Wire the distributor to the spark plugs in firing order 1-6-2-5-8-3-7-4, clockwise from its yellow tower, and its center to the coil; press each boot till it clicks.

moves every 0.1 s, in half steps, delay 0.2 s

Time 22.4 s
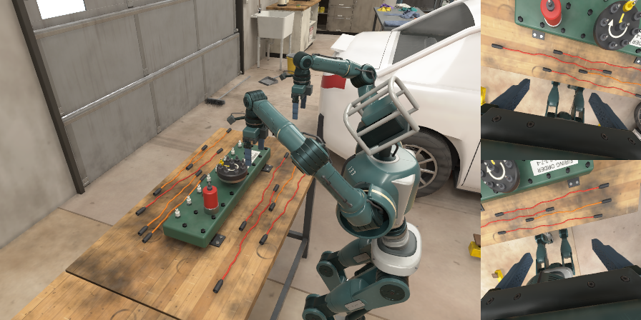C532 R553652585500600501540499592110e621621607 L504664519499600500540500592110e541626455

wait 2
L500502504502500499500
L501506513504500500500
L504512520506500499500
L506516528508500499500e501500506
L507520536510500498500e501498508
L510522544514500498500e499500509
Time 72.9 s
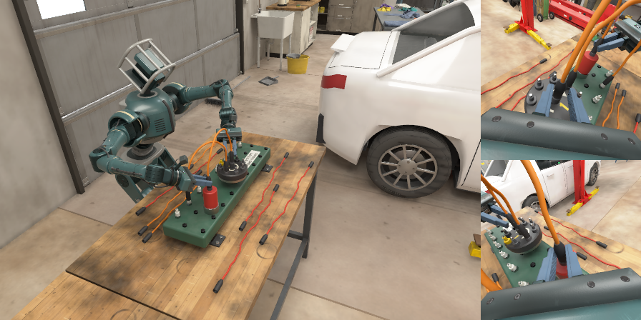C532 R461693521582544538543497410018e355679540 L481693570510550414401500489027e467663691

hold
hold
hold
hold
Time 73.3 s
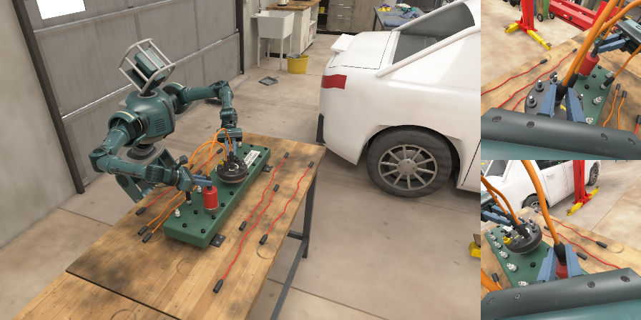C532 R461693521582544538543497410018e355679540 L482693569510550414401500489018e467664690

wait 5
L499520494
L499536494
L499550494
L499562494
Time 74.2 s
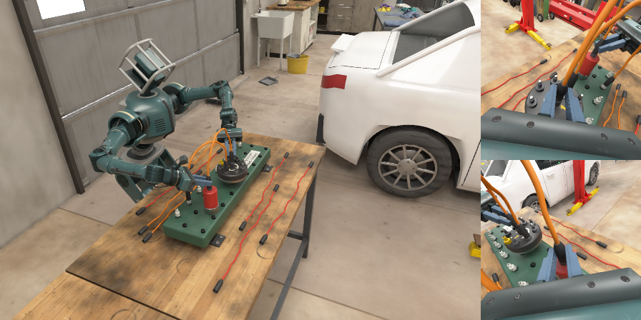C532 R461693521581544538543497410018e355679540 L482693569510549413401500489017e467664690

L499570494
L499574492
L499576492
hold
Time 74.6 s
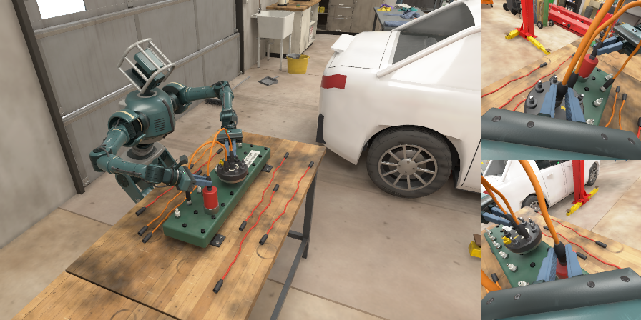C532 R461693521582544537543497410018e355679540 L482694569510544411401501489017e468665691

hold
hold
R499540498 L499542494517502504500e494502487
R499520498 L499524494
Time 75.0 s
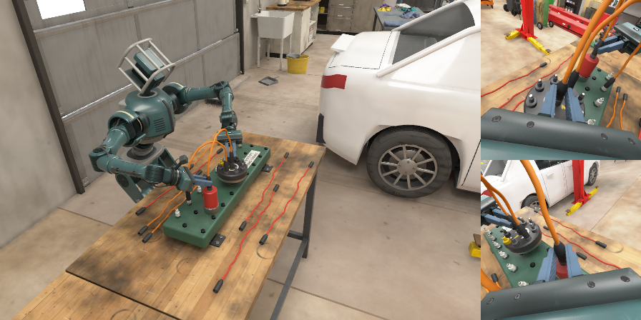C532 R461693521582544537543497410018e355679540 L482695569510543411401501489017e468666691

R499510498 L499514494
R497504499500498509510 L499508494507500501510
R497502499501500506509 L498508496504500500500
hold
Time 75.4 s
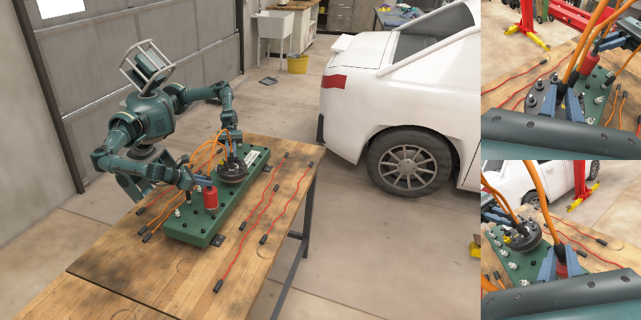C532 R462693521579548538544499410018e356678540 L482695568509548413401500490017e467665690

hold
R498500501 L501500502
R486496493 L498494516
R469488485498500501500 L497488534
